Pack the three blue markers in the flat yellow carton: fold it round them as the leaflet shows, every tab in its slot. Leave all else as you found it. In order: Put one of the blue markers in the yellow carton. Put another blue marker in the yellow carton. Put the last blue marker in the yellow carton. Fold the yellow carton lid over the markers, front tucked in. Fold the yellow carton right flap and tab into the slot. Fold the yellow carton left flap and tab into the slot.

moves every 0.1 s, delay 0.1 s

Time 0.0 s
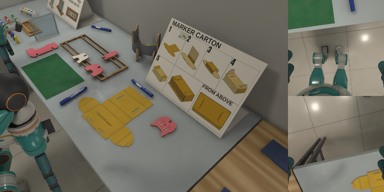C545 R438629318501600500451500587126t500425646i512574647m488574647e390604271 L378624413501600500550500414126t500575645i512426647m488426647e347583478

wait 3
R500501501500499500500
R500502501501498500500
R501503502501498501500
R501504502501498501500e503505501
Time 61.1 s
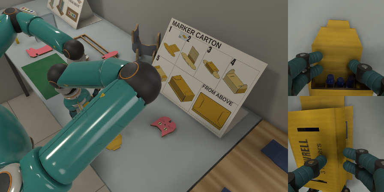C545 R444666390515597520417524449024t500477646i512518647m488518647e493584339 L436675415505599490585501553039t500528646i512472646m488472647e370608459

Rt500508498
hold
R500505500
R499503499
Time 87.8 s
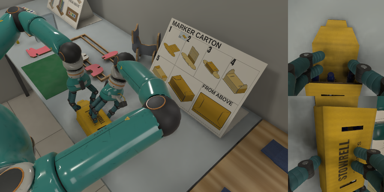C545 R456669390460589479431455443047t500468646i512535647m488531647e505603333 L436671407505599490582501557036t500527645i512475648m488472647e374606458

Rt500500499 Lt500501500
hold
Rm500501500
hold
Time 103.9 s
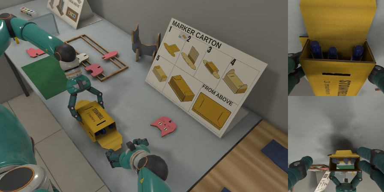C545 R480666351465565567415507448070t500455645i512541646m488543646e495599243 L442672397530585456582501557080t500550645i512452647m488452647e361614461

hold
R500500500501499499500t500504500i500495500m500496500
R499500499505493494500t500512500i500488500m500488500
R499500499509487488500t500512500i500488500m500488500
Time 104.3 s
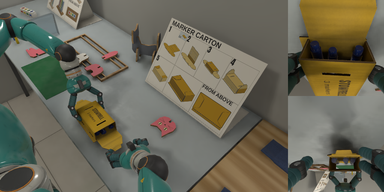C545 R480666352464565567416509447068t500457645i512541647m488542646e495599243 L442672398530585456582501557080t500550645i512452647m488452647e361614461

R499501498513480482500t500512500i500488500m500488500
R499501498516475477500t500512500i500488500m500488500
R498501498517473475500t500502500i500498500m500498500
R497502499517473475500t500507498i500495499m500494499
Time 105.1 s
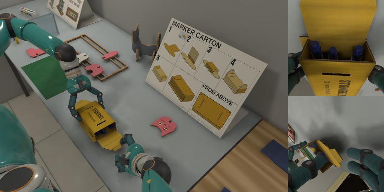C545 R478668351457561566498573432031t500476645i512524646m488525646e496600244 L442672398530585456582501557080t500550645i512452647m488452647e361614461

R496504502514479481500t500507498i500494499m500494499
R497503502510484486500t500502500i500498500m500498500
R498502501505491492500t500499500i500501500
Rt500496502m500502501
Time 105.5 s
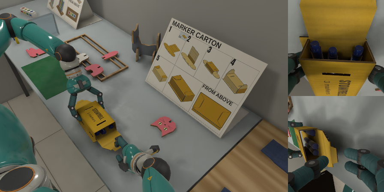C545 R476670352454561564536579450024t500480644i512520646m488521646e498601247 L442672398530585456582501557080t500550645i512452647m488452647e361614461

Ri500502500
hold
Rt500504500i500496500m500496500
R501502502501499501500t500506500m500495500
R502503504501498502500
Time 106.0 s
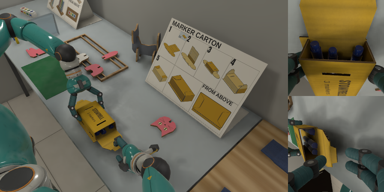C545 R476670352454561564537579451026t500478646i512521646m488521647e499601247 L442672398530585456582501557080t500550645i512452647m488452647e361614461

R499503506501499502500t500503499i500499500m500498499
R495501508501500501500t500507498i500495499m500495499
R493500508501500501500t500500499i500498500m500499500
R494499507t500499500
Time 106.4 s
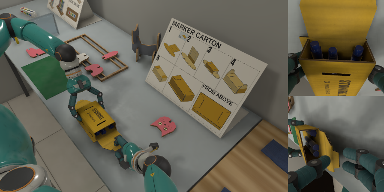C545 R475671355451559564535581453016t500484645i512517646m488516646e501602250 L442672398530585456582501557080t500550645i512452647m488452647e361614461

R497497505t500497501
R498494502m500501500
R498490501
R498486502
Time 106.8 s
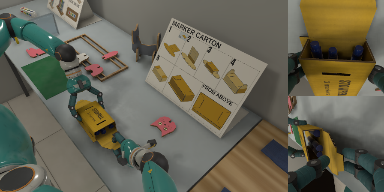C545 R473669357451559565535581453018t500482645i512517646m488517647e502602252 L442672398530585456582501557080t500550645i512452647m488452647e361614461

R498483504
R497482505
R496484505
R495488505
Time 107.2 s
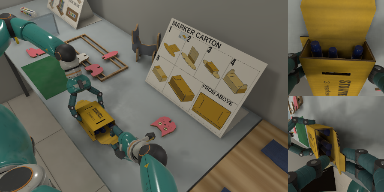C545 R472662359451559565535581453019t500482645i512517646m488518647e501601251 L442671398530585456582501557080t500550645i512452647m488452647e361614461

R496492505m500499500
R498495503
hold
Ri500499500m500498500
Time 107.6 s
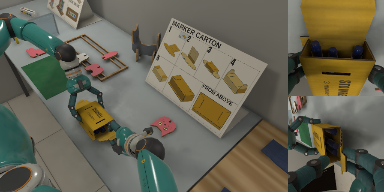C545 R471658360451558565535581453019t500482645i512518646m488518647e501600251 L442671398530585456582501557080t500550645i512452647m488452647e360614461

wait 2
R501498499501500501500t500501500m500498499
R502497498502501501500t500506498i500496499m500495498
R502496497503502502500t500511496i500492497m500491497
R502496497503502502500t500513495i500490496m500489496
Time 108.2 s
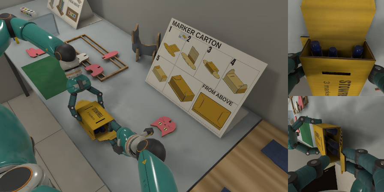C545 R471658360451557566534582454017t500483645i512517647m488517647e501600250 L442671398530585456582501557080t500550645i512452647m488452647e360614461

hold
Rt500507498i500493498m500492497
Rt500502500i500496500m500495499
Rt500500501i500497500m500496499
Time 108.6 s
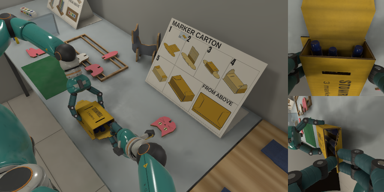C545 R472657359451554568532584456000t500494641i512510644m488510645e499600249 L442671397530584456582501557080t500550645i512452647m488452647e360614461

hold
Rt500500501i500499500m500498500
Rt500499501i500500501m500499501
R499499500t500498501i500501501m500500501
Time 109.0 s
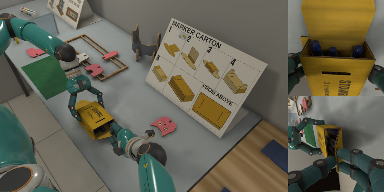C545 R472657359451554568532584456000t500492643i512510645m488510645e499600249 L442671397530585456582501557080t500550645i512452647m488452647e361614461

Rt500498501m500499500
Rt500498501
Rt500494502i500503501m500502500
Rm500503500
Rt500503501i500496501m500501500 Lt500482499i500512499m500513498
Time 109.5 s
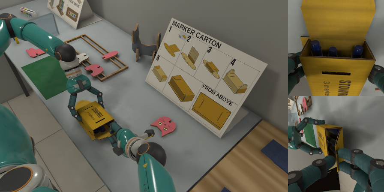C545 R471657359451554568532584456005t500490644i512511646m488511647e499600248 L442671397530585456582501557080t500550645i512452647m488452647e361614461

Rt500504500i500495500
Rt500505500i500499500m500499500
Rt500505500i500501499
R500502500497500498500t500503499i500495498m500497499
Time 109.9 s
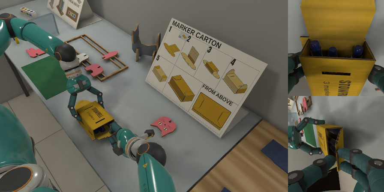C545 R471657359451554568532584456004t500491645i512511647m488513647e499600248 L442672398530585456582500557080t500549645i512452647m488452646e361614461

R500504499492499494500t500507496i500490496m500493497 L501500500501500500500
R501506498488499492500t500511493i500486495m500489495 L501500499501500501500
R502507497487500491500t500512493 L500501499501500501500
R502507497487500490500m500492497 L500501499502500501500
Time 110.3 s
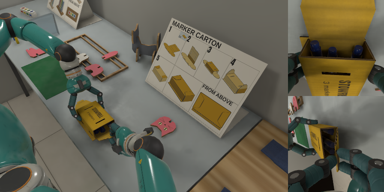C545 R472658359455564562538576448000t500494644i512509646m488510645e501600251 L442671397530585457582500557080t500549645i512452647m488452646e361614461

R501506498486500490500 L500501499502500502500
R502507498487500490500 L501501499502500502500
R502508498488500491500 L501501500503500502500
R501508498488500491500e509494523 L501501500503500502500
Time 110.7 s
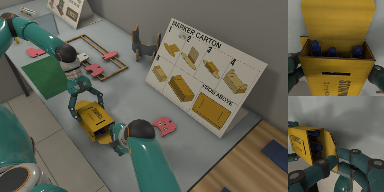C545 R473662357466581547547558434000t500494644i512509646m488510645e504599257 L442672397528587459582500557080t500549645i512452647m488452646e363614461

R501508499488500491500e509493526 L501501499503500502500
R501509499488500491500e509496528 L500501499503500502500
R501509498488500491500 L500501500503500502500
R501506499491500493500 L500501500502500502500
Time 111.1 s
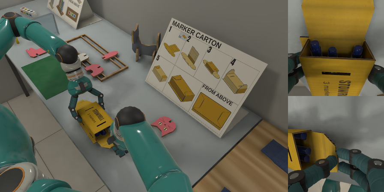C545 R473666357477592532554539425000t500494644i512509646m488510645e509597268 L442672397526590464582500557080t500549645i512452647m488452646e367613460

R501503499495500497500
hold
hold
R500500499500500500500
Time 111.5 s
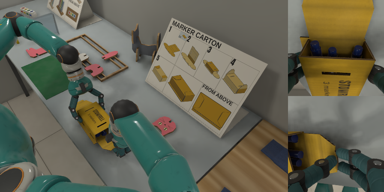C545 R473668356483596524555529422000t500493644i512508646m488509645e510597274 L443672397524591465582500557080t500549645i512452647m488452646e368612460

hold
hold
hold
R500505499498499499500 L499501500501500501500
R500511498496498497500 L500502500502500502500
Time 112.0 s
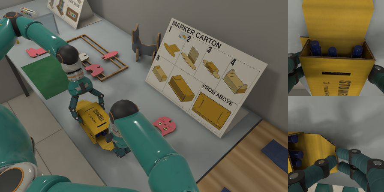C545 R473668356483596524555529422000t500493644i512508646m488509645e510597274 L443672397524591465582500557080t500549645i512452647m488452646e368612460

R500514499494499496500 L500502500503500502500
R500513499492499494500 L500502500
R500512500489499492500 L500502501501500501500
R499511501487500490500 L499502501501500501500
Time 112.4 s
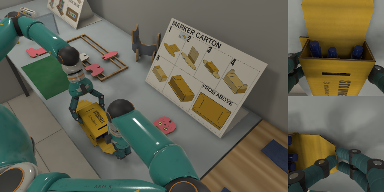C545 R473673356489598515558519421000t500493644i512508647m488509646e512597282 L443673396522592468582500557080t500549645i512452647m488452646e371612460

R498508502485500490500t500511495i500488494
R498504502485500490500
R499503500490500493500
R500503499
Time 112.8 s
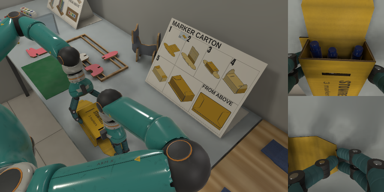C545 R473675357503600496559495419000t500495643i512509647m488510646e513596301 L443673396522593469582500557080t500549645i512452646m488452646e371612460

hold
Rt500509496i500486493m500491496
Rt500507497i500489495m500494497
R499502500500500501500t500502499i500496498m500498499
R497501502t500499500i500501500m500501500
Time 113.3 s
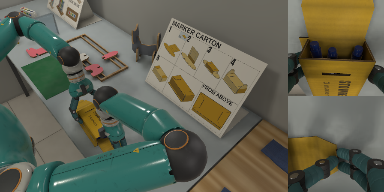C545 R473675357506600493559491420000t500495643i512510647m488510646e512596304 L443673396522593469582500558080t500549645i512452646m488452646e371612460

R496501504500500501500t500497500i500502500m500502500
R495500504501500501500 L500502500
R495500505503500503500 L501502499
R496500505505500504500i500498499
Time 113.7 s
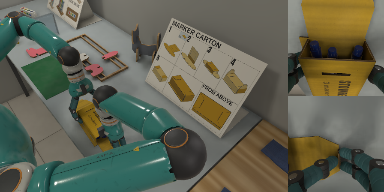C545 R472675359505600494559492419003t500494643i512514648m488514647e512596305 L443673396522593469582500558080t500549645i512452646m488452646e371612460

R497501504506500505500m500497499e503500486 L501502498
R497501503507500506500i500495498e502501484
R497502503507500506500i500494498m500496498 L501502499
R497504502507500505500i500493498m500495498
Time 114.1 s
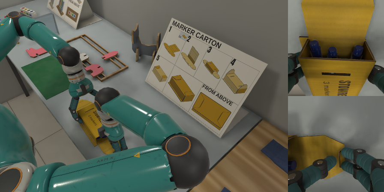C545 R471675360499600502558502419007t500492643i512516648m488516647e513597300 L443673396522593469582500558080t500549645i512452646m488452646e371612460

R497505502504499504500m500493498 L500502500
R498504502502499503500i500492498
R499498501i500491498m500492498
R500490499i500491498m500492498
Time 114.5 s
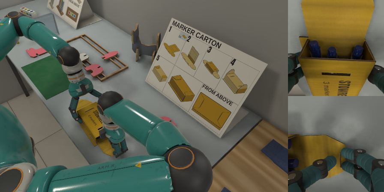C545 R471675360495600507559508419007t500492643i512515647m488516647e513597296 L443673397522593469582500558080t500549645i512451646m488452646e371612460

R504481494502500503500i500491498m500492498
R507478490504500503500i500492498m500493498
R505486492i500498499m500497499
Rt500498502i500504501m500501501
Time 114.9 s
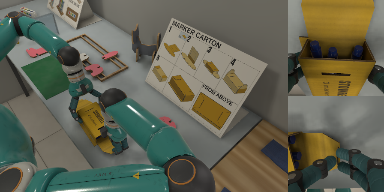C545 R472668358493599510558512420000t500492643i512507646m488509645e512595287 L443673397522593469582500557080t500549645i512451646m488452646e371612460

Rt500496502i500506501m500503502
Rt500496502m500504502
Rt500497501m500503501
hold
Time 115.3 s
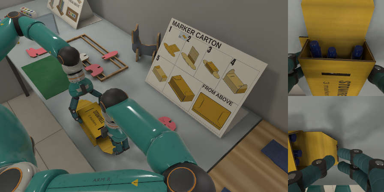C545 R473667357492599511558513420005t500489645i512511646m488510646e512595286 L443673397522593469582500557080t500549645i512451646m488452646e371612460

R501500500
hold
Rt500499500
hold
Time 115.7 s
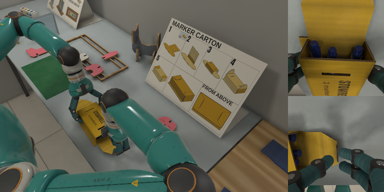C545 R473667357492599511558513420007t500488645i512512647m488512647e512595286 L443673397522593469582500557080t500549645i512451646m488452646e371612460

hold
R499500498497513502500t500491500i500508500m500508500
R497499495494527505500t500483500i500517500m500517500e498494501
R495498493492537506500t500476500i500524500m500524500
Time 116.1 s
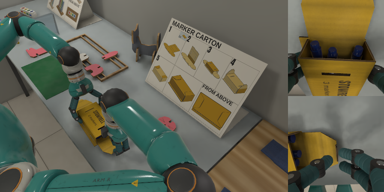C545 R473667356492599510551513415011t500486645i512513647m488513647e512595286 L443673397522593469582500557080t500549645i512451646m488452646e371612460

R494497492490544506500t500478500i500523500m500523500
R494498491489547507500
R494499491489548507500
R494501490489548507500e498498492
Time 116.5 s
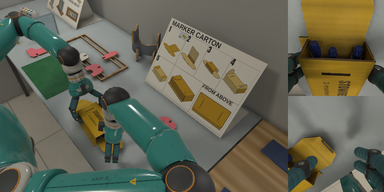C545 R470666353485599504490502401060t500461645i512538647m488537647e512593285 L443673397522593469582500557080t500549645i512451646m488452646e371612460

R494502490489546507500e498498490
R495502492491539506500e498500490
R497502494493529505500e499501491
R498501497496516503500
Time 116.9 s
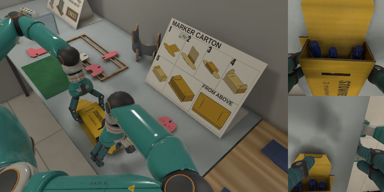C545 R467667349476597502431485429065t500458645i512541647m488540647e511593281 L443673397522593469582500557080t500549645i512451646m488452646e371612460

hold
hold
hold
R499504502
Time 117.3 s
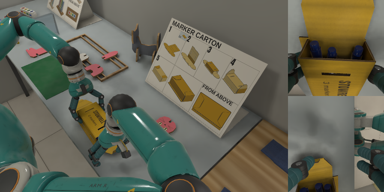C545 R467667348474597502422480440065t500458645i512541647m488540647e511593280 L443673397522593469582500557080t500549645i512451646m488452646e371612460

R497507504
R496508505501499500500 L501502499
R496507505 L501502498
R496506505
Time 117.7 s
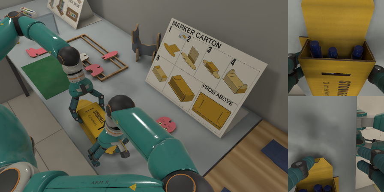C545 R466669349474597502423481440065t500458645i512541647m488540647e511594282 L443673397522593469582500557080t500549645i512451646m488452646e371612460

R497506505500500500500 L502502497
R497506505
R498506503
R499506502
